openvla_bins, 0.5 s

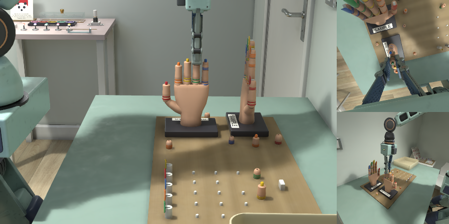R 72 -146 1311, 0 93 35, 0 35 -93, 16. Base. Camera 546, 0 -94 -35

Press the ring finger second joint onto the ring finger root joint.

128 126 127 128 128 127 50 128 128 128
